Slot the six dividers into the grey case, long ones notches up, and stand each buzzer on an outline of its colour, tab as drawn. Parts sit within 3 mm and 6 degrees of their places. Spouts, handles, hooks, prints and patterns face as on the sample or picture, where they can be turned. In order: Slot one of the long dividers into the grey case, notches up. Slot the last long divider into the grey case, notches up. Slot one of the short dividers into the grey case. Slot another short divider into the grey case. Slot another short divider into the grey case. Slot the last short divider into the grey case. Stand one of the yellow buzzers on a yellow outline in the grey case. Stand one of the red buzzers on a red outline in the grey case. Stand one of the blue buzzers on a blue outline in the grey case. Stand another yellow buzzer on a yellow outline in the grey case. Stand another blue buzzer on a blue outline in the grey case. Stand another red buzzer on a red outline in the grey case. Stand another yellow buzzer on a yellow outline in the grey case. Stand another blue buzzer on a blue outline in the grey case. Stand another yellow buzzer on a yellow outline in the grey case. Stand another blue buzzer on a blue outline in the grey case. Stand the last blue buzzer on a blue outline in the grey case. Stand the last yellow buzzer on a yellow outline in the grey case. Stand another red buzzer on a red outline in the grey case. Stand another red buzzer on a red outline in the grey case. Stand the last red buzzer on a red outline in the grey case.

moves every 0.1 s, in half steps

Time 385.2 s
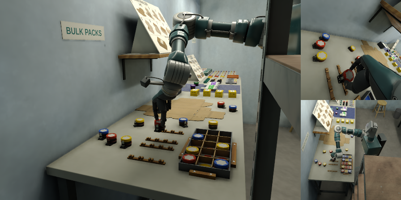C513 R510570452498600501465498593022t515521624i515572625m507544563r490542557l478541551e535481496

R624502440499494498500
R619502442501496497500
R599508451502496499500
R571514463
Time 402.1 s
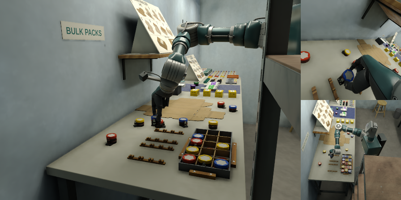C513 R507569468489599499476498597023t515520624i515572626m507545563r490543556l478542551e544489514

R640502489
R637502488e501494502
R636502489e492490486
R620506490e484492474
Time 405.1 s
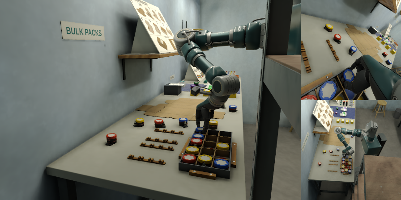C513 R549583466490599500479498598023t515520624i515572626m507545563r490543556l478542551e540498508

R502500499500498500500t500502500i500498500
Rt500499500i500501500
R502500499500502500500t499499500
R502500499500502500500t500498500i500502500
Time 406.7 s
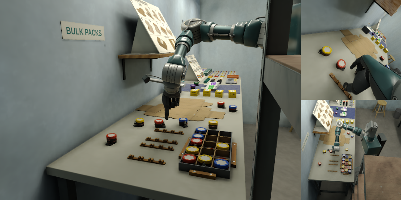C513 R512574488496600502509499600031t515515624i515579626m507544574r490539565l479539559e549485521

R391498565501524497500r500501501
R393500564500524496500r500501501
R398502561500524496500
R418512548499520498500
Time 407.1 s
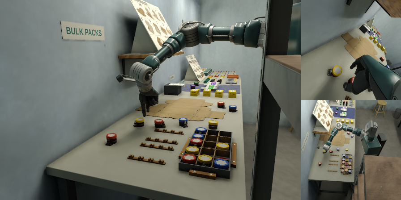C513 R492574500500600502524499597031t515515624i515579626m507544574r490540566l479539559e545488517

R444520532500512500500
R473520514501506502500
R491514504
hold
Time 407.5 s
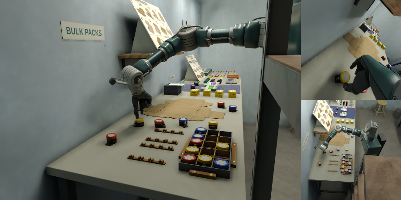C513 R484578504500600501530499595031t515515624i515579626m507544574r490540566l479539559e542492513

hold
hold
R503506497
R503512497
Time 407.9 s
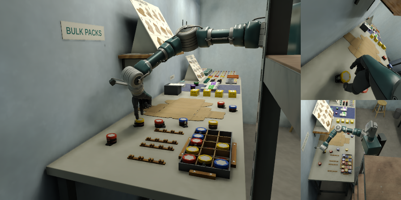C513 R484579504499600501530499595031t515515624i515579626m507544574r490540566l479539559e542493513

R501516497502498499500
R502516499
R504516498
R504514498
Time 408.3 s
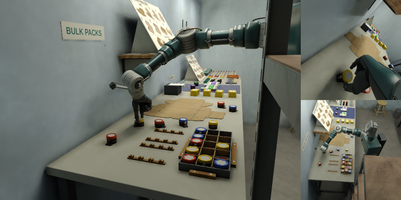C513 R484583504500600502529498596031t515515624i515579626m507544574r490540566l479539559e542495512

R501510497
R501506497t500503500i500496500
Rt500505500i500494500
R504500498500502500500t500505500i500494500
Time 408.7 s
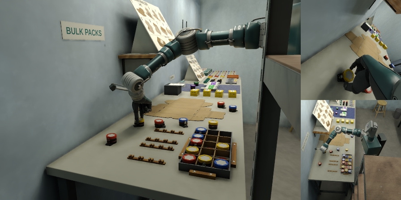C513 R484584504500600502529498596026t515518625i515575626m507544574r490540566l479539559e542496511

Rt500505500i500493500
Rt500504500i500493500
R501498497i500495499
Rt500508498i501490497m500500498r500500498l500501498
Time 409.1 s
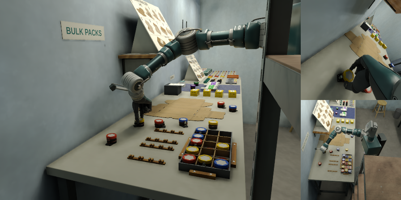C513 R484584504500600502530498595024t515519625i515572626m507544574r490540566l479539559e541496511

R501496497t501514497i502486496m500500497r500500497l501500497
R501490497508500499500t501513497i502488497
R502476495515500495500m500500497r500500497l501500497
R503452492521500493500t500512498i501489498m500500497r500500497
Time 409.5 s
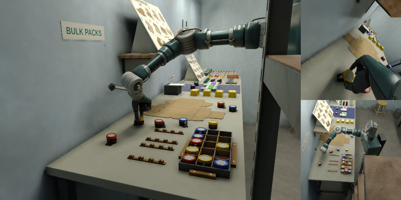C513 R484581504502600509530491595023t515520624i515571625m507544570r490540562l479539556e540496509

R509434487522498495500t501511498m500500497l500500498
R533440470516488497500i501490498m500500497r500500497l500500498
R557458452507480497500t501510498m500500497l500500498
R585478435494470501500m500500497r500501497l500501498
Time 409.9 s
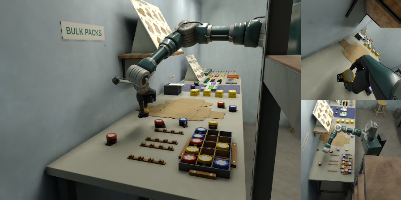C513 R492570497503598518520482596023t515520624i515571625m507544567r491540559l479539553e540488509

R601492422483464501500e530466541
R611498415477462502500m500500497l500501498
R610500413478460499500r499501499
R609500411484460498500m500501498l500501499
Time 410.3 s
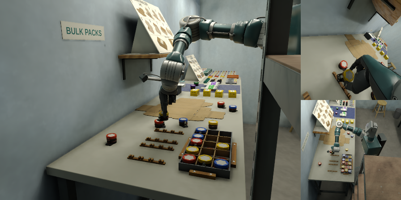C513 R515570480498600504492496600023t515520624i515571625m507544563r490541557l479541551e546482517

R610500409492460497500r499501499
R609500407499460498500
R610500409499462498500
R609502411499462498500r500502499e456516421
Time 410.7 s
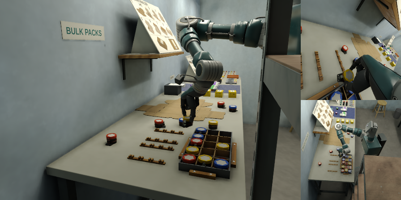C513 R538570462498600502464498593023t515520624i515571625m507545563r490542556l478541551e541484509

R604502414499462498500e452508394
R588508427499468498500e459504389
R566512446500478500500e471508406
R538514472500488500500e485514447
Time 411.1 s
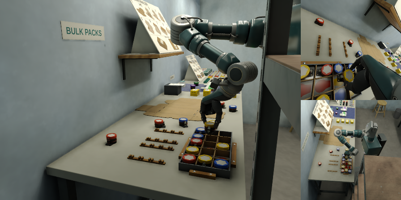C513 R554572448497600502446497584023t515520624i515571625m507545563r490543556l478541551e532486487

R515512489e493512485
hold
hold
R501500497
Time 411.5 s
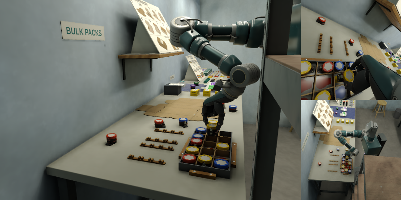C513 R555573448498600502445498583023t515520624i515571625m507545563r490543556l478541551e532488485

hold
R501502497
R502512499500498500500
R500522500502494499500
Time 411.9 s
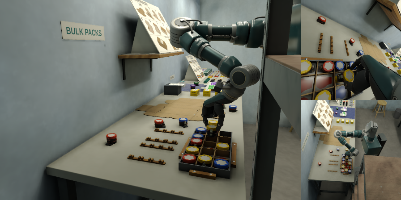C513 R555575448498600502444498583023t515520624i515571625m507545563r490543556l478541551e531488484

R499528498
R501528497500496500500
R502526499
R502524499
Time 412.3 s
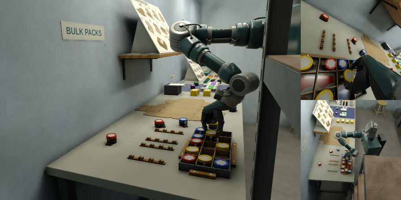C513 R554580448498600502442498581023t515520624i515571625m507545563r490543556l478541551e531492483

R502518499
R501512497
hold
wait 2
Rt500505499i500495499
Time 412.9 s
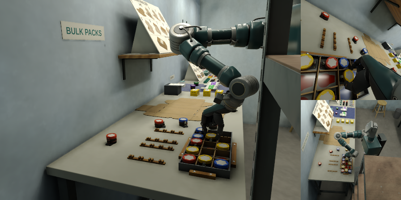C513 R554583448498600502442498581023t515520624i515571625m507545563r490543556l478541551e531494483

R502500499500498500500t500501500i500500501
Rt500499500i500501500
R501500497500500500500t500498500i500501500
Rt500497500i500501499
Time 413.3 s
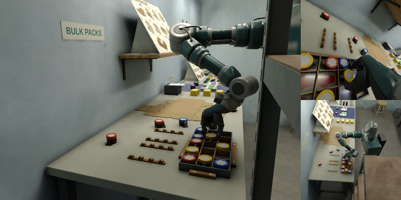C513 R554583448498600502441498581025t515519624i515573626m507545563r490543556l478541551e531494483

R501498497t500497500i500502500
R504490498t500495500i500504500
R501478502502502499500i500504500m500500502r500499501l500499501
R496462515502512499500t500499500m500499506r500499502l500499504
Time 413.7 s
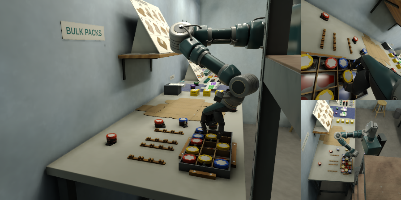C513 R554581449499600502442498581031t515514624i515577626m507545563r490543556l478541551e531493483

R486454537500526500500m500498507r500498506l500499503
R475464575500546500500i500501500m500499507r500499504l501499506
R464482606500566500500m499500506r500498506
R458496626500578500500r500499505l501499504
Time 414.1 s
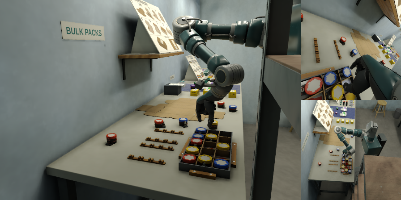C513 R549574463500600502470498595031t515515624i515578625m507543572r490541562l478539557e538485503

R454500632501582502500r500499503l500500502
R456500632501582502500m500500501r500500502
R458500626503578501500l500500501
R465506606502566499500r500500501e560500561
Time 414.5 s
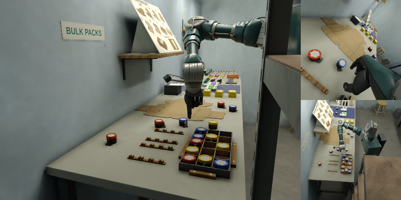C513 R539574491500600502528498596031t515515624i515578625m506543574r490540565l478539559e556483528

R474512578500548500500
R486514542501528502500
R496512515
R502508499
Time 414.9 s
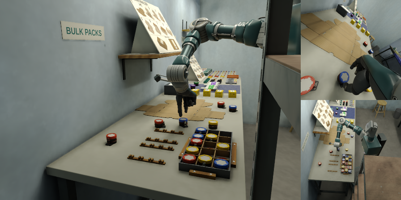C513 R535577502501600501550499586031t515515624i515578625m506543574r490540566l478539560e561484533

hold
hold
hold
R500506500
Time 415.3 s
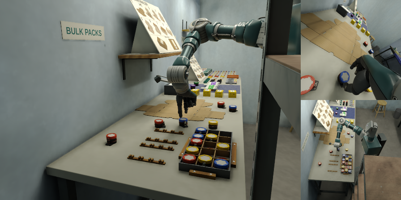C513 R536577502500600502550498587031t515515624i515578625m506543574r490540566l478539560e561484533

R500514500e502518504
R502520499e502528504
R502520499500498500500e502526504
R502518499e501522502
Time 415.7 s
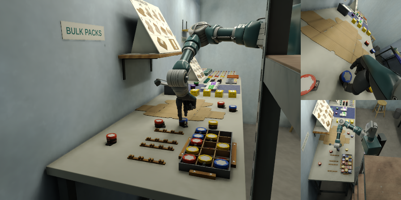C513 R535581502500600502549498587031t515515624i515578625m506543574r490540566l478539560e561488533

R501516497e497516497
R501512497
R501506497t500503500i500497500
R502502499500502500500t500505500i500495500
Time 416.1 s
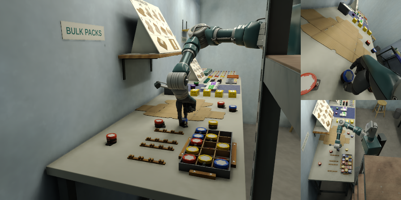C513 R535584502500600502549498587029t515516624i515577625m506543574r490540566l478539560e560491533

R502500499i500495500
Rt500504500i500495500
Rt500504500i500495500
Ri500494500
Rt500502500i501496499
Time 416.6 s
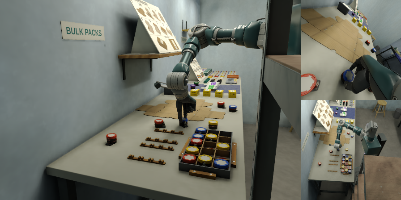C513 R535584502501600502550498587023t515520624i515573626m506543574r490540566l478539560e560491533

Rt500507499i501491498m500500498r500500498l501500498
R501492497t500512498i501488497m500500497r500500497
R503480497t501511498i501490498m500500497l501500497
R503458497t501512498i501489498m500500497r500500497l501500497
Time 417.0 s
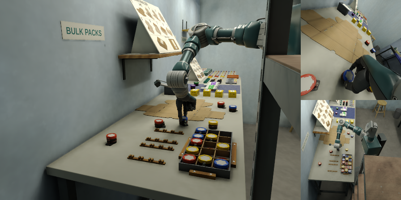C513 R535581502501600501550498587022t515521624i515571625m506543571r490540563l479539557e561490534

R505440491500502500500t501511498i501490498m500500497r500500497
R512440473500508500500t501510498m500500497l501500498
R526454451500516500500m500500497r500500497l500500498
R541474420502524499500m500500497l500500498e469496475
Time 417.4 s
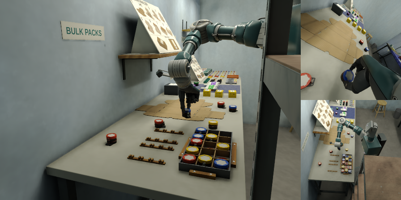C513 R539570495500600501557499582022t516521624i515571625m506544567r490540560l479539554e562485534

R551490398502530499500m500500497r500501497l500500498e450504457
R556498387500534500500i501491498m500500497l500501498e446512450
R559500383498536501500t500509499e449520446
R562502384500538500500e449526440
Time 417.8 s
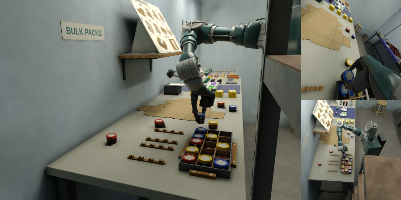C513 R551570472500600502575498566022t515520624i515571625m506544564r490541557l479540552e551487523

R561500382499536498500m500501499r500501499l500501499e449526435
R559502383497536499500e454524437
R556504391497534499500e460526437
R546508413498528501500m500501499r499501499l500501499
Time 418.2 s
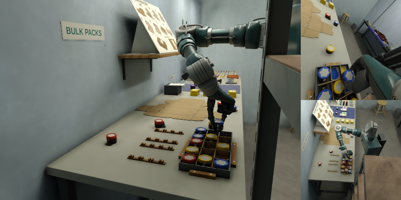C513 R563570450501600502589498546023t515520624i515571625m506545563r490541557l478541551e540492509

R534514439497520499500
R517516466497510499500
R507512486
hold
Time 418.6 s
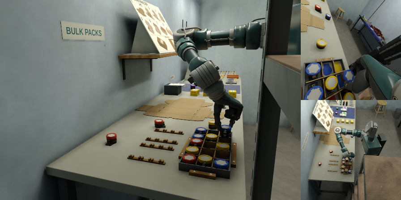C513 R566573444502600501591498540023t515520624i515571625m506545563r490542556l478542551e537496504

R501502497
hold
hold
R502512499
R503524501
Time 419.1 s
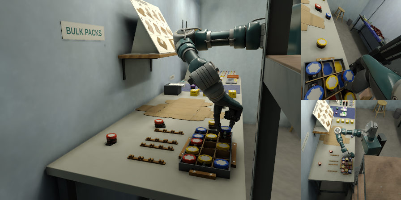C513 R566575444502600501591498540023t515520624i515571625m506545563r490542556l478542551e537497504

R503530501
R502528499
R502526499
R502522499
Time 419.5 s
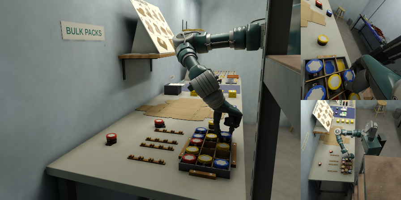C513 R566580444502600501591498540023t515520624i515571625m506545563r490542556l478542551e537500503

R502518499
R503512497
hold
R501500497
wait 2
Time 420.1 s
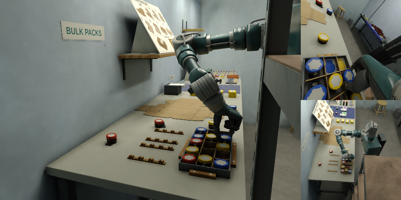C513 R566582444502600501591498541023t515520624i515571625m506545563r490542556l478542551e537502502

Rt500507499i501494499r500501500
Rt500502500i500498500r500501500
Rt500499500i500501500r500499500
Rt500498500i500501500r500499500
Rt500498500i500502500
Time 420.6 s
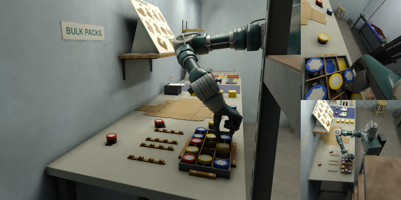C513 R566582444502600501591498540025t515519625i515573625m506545563r490542556l478542551e537502502

Rt500497500i500502500
R502492499t500495500i500504500
R503482501
R508464512500504500500t500498500m500499504r500499502l500499503
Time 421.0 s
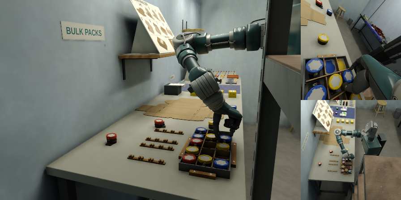C513 R566581444502600501591498540031t515515625i515576625m506545563r490542556l478542551e537501503

R515452528500508500500i500501500m500498507r500499506
R527460560500516500500t500501500i500501500m500499508l501498506
R540476589500522500500m500499507l500499504
R549490609500526500500m500500505r500500502l500500503
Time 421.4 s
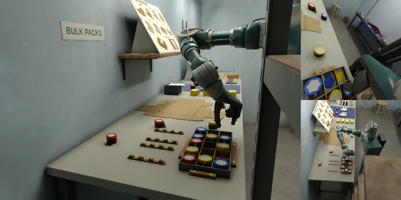C513 R571573456502600500595498531031t515515625i515578625m506544571r490541562l478540556e547495519

R553496617502528499500r500500502l500500502e623478627
R554500618502528499500r500500502
R553500617503528501500m500500501r500500502
R554498618503528501500r500500502l501500501
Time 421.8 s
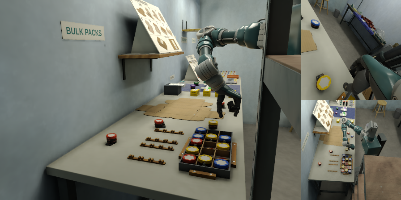C513 R580573478502600500599499513031t515515625i515578625m506543574r490541564l478540558e577492544

R554498618502530499500r500500502
R552500615502528499500
R551502613502528499500l500499501e710530504
R553500617504528498500
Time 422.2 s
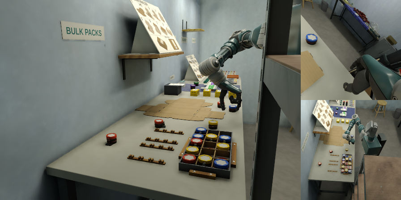C513 R592573505501600498599499490031t515515625i515578625m506543574r490540566l479540559e623497553

R555498622504528498500e653492468
R553498623504528498500
R553498623504528498500
R551498622502528499500
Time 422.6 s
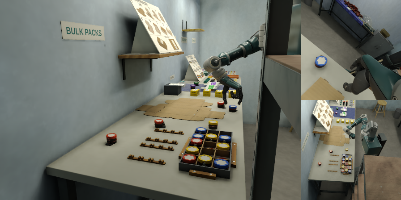C513 R601573527501600499596499472031t515515625i515578625m506543574r490540566l478539560e651495545

R551500617502526499500e531450482
R538510595504522498500e505458496
R526518567504516498500
R512520536
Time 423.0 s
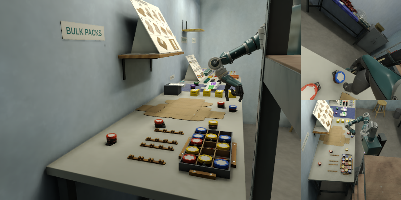C513 R611575550501600499589498454031t515515625i515578625m506543574r490540566l478539560e655489543

R507514515
R501508502
hold
hold
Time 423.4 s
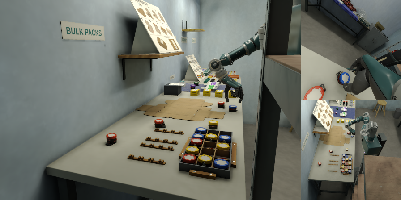C513 R612577552501600499588498453031t515515625i515578625m506543574r490540566l478539560e655489543

R499498498500502500500
hold
hold
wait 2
R497500497
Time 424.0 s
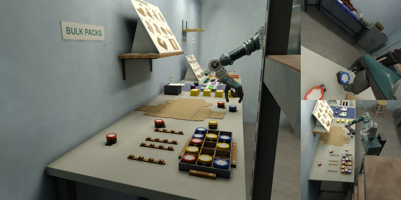C513 R612577552501600499588498453031t515515625i515578625m506543574r490540566l478539560e655489543

hold
hold
hold
R499508498500498500500
R497516499500494500500
